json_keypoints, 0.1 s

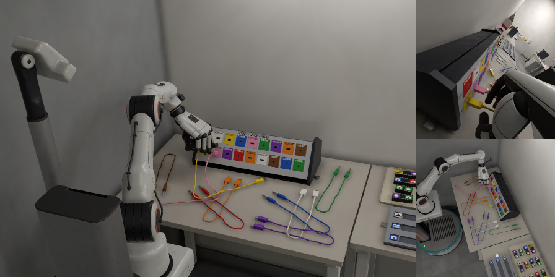R 702 92 79, -8 0 -100, -2 -100 0, 10, tips 24 44 155, 25 89 156, 9 61 105, -14 57 93, -30 56 83. Base. Camera -919 -698 1178, 79 36 -50, 38 -92 -7
{"arm": {"points": [711.6, 91.5, 198.9, 702.0, 106.9, 79.4, 701.5, 76.9, 79.3], "thumb": [24.1, 44.2, 154.6], "index": [24.7, 89.5, 156.1], "middle": [9.3, 61.5, 104.6], "ring": [-13.7, 57.5, 93.3], "little": [-30.3, 55.9, 83.0]}, "base": [0.0, 0.0, 0.000]}

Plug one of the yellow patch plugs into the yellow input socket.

{"arm": {"points": [711.0, 91.4, 198.0, 701.3, 105.2, 78.4, 700.7, 78.7, 78.3], "thumb": [24.1, 47.2, 154.6], "index": [24.7, 86.0, 156.7], "middle": [8.8, 61.5, 105.3], "ring": [-13.8, 57.5, 94.0], "little": [-30.2, 55.9, 84.7]}, "base": [-0.1, 0.0, 0.000]}
